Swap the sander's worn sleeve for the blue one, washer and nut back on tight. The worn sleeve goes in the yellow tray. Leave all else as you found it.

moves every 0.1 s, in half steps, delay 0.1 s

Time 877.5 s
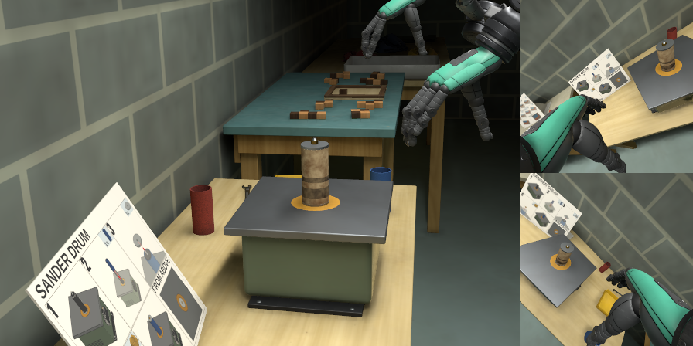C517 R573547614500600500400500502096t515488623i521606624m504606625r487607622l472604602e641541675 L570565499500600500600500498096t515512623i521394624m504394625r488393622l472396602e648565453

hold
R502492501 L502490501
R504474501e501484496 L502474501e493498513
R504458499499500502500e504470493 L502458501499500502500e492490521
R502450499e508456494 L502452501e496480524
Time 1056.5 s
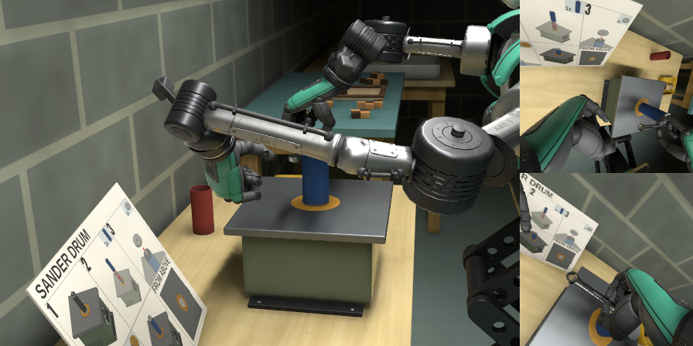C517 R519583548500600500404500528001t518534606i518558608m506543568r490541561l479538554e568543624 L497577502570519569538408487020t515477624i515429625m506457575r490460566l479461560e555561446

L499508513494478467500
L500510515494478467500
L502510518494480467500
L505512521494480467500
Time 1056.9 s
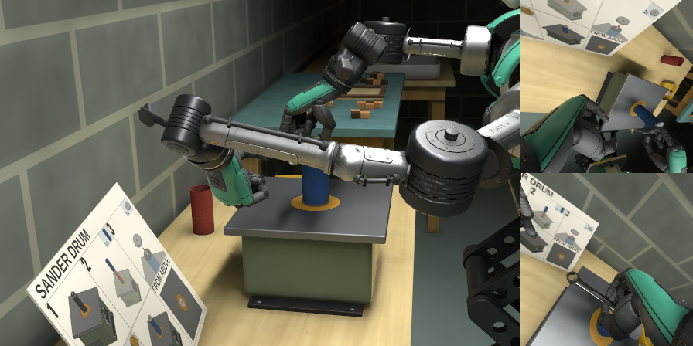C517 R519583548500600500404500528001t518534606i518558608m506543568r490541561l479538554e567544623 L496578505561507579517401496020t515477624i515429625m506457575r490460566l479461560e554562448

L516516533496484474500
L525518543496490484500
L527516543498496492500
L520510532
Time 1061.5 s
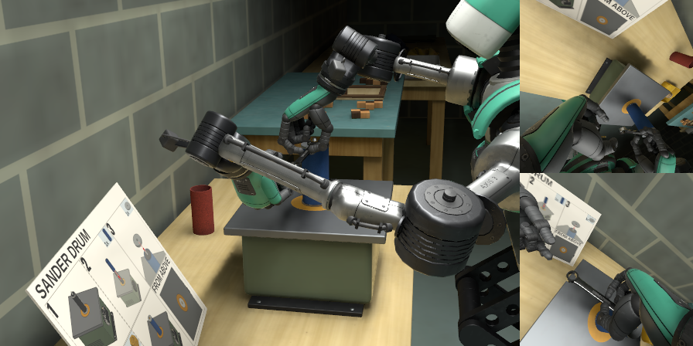C517 R519587554507600495404508526001t519534606i518558608m506543568r490541561l479538554e565553630 L504584521554500584500400500020t515477624i515429625m506457575r490460566l479461560e553580444

L524506548
L522502540
L520500530
L514500523
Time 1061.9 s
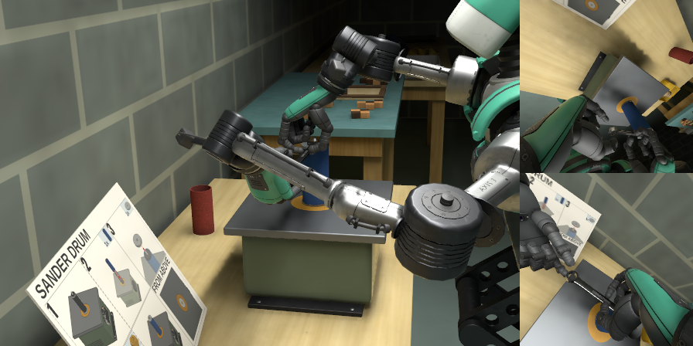C517 R519587554507600495404508526001t519534606i518558608m506543568r490541561l479538554e565553630 L509585532553500585500400500020t515477624i515429625m506457575r490460566l479461560e552582444

L509500512
hold
hold
hold
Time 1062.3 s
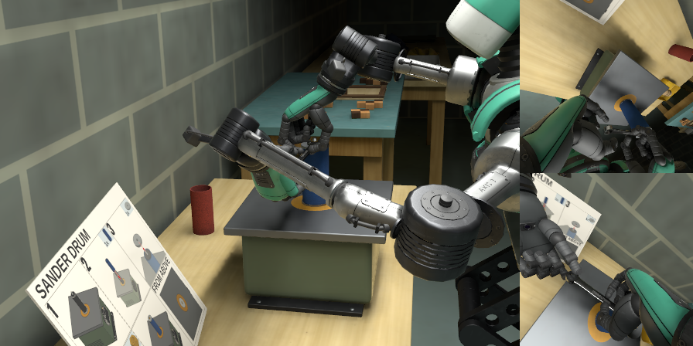C517 R519587554507600495404508526001t519534606i518558608m506543568r490541561l479538554e565553630 L511586534553500585500400500020t515477624i515429625m506457575r490460566l479461560e552582444

Lt500497500i500503500
Lt500495500i500505500
Lt500495500i500505500
Lt500495500i500506500
Lt500496500i500506500
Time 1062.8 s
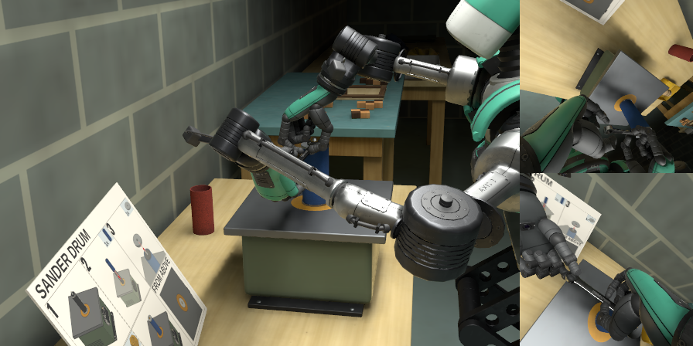C517 R519587554507600495404508526001t519534606i518558608m506543568r490541561l479538554e565553630 L511586534553500585500400500013t515473624i515433626m506457575r490460566l479461560e552582444

Lt500496500i500506500
Lt500496500i501506500
Lt500496500i501506500
Lt500496500i501506500
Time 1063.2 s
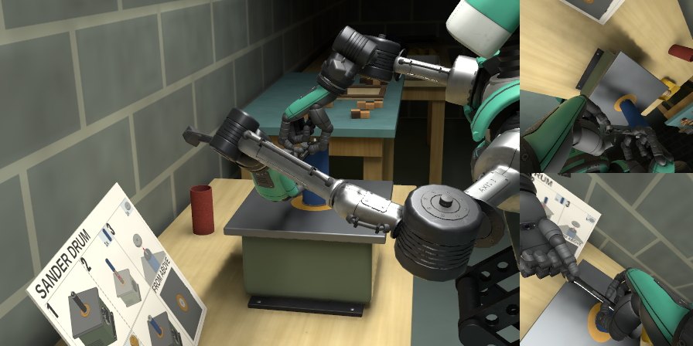C517 R519587554507600495404508526001t519534606i518558608m506543568r490541561l479538554e565553630 L511586534553500585500400500005t515468624i516440626m506457575r490460566l479461560e552582444

Lt500496500i501506500
Lt500495500i501506500
L500498502t500495500i500501499
Lt500499500i500501499
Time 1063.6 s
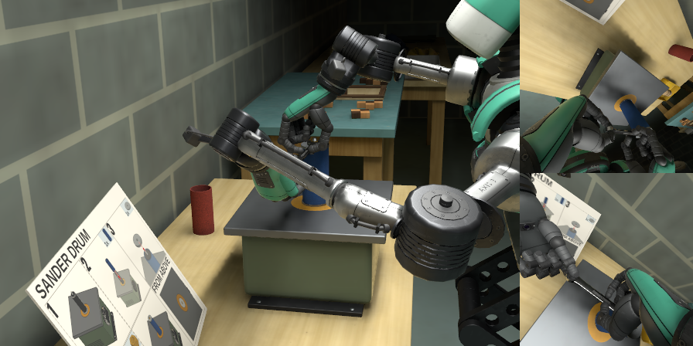C517 R519587554507600495404508526001t519534606i518558608m506543568r490541561l479538554e565553630 L511586534553500585500400500000t515464625i517445626m506457575r490460566l479461560e552582444

Lt502484494i503519492m500500498r500500498l500500499
Lt504469484i507535481m500500497r500500497l500500497
Lt506460475i510543471m500500497
Lt505464479i508537476m500500497r500500497
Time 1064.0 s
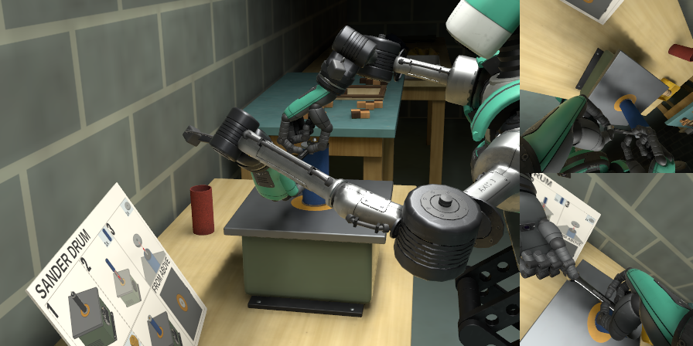C517 R519587554507600495404508526001t519534606i518558608m506543568r490541561l479538554e565553630 L511586534553500585500400500000t516460623i517450624m506456572r490460564l478460557e552582445

R502500501 Lt506462476i509538473m500500497r500500497l501499498
Rt499501499i500498499 Lm500500497l501499498
Rt500501500i500499500 Lm500500497r500500497l501499498
Rt500499500i500501500 Lm500500497l500500498
Rt500498500i500502500 Lm500500497r500499497l500500498
Rt500497500i500503500
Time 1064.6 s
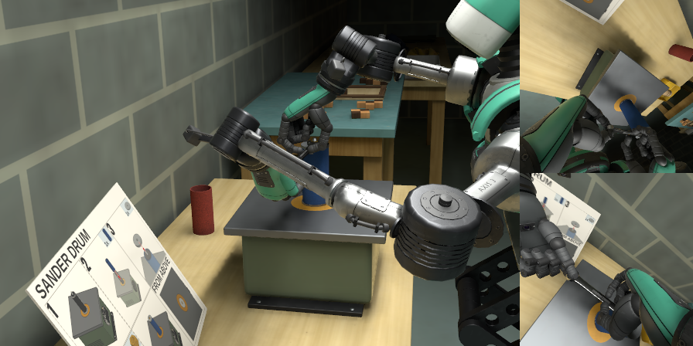C517 R519587554507600495404508526002t519534606i518559608m506543568r490541561l479538554e565553631 L511586534553500585500400500000t516459623i517450625m506456567r490460560l479460554e552582445

Rt500496500i499503500 Lt504468482i507534479m500500497r500499497l500499498
Rt499494501i499507500m500500502r500500502l500500501 Lt503475488i505527486l500499498
Rm500500504l500500502 Lt502482492i504519491m500500497r500499497
Rt499497500m500500505l500501504 Lt502480491i504520490m500499498l500499498
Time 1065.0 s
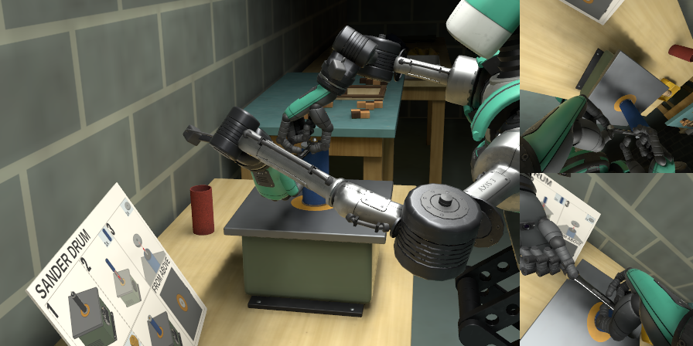C517 R520587554507600495404508526008t519530607i518563608m506543568r490541561l479538554e565553631 L511585534553500585500400500000t516460623i517450625m506456564r490459557l478459552e552582445

Rr499500502 Lt503475488i505523487r499499499l500499499
R500494500t499500499l500501503 Lt503475489i504522489m500499499r499498500
R502484500m500500501r500500502 Lt502481492i503516492
R502466500
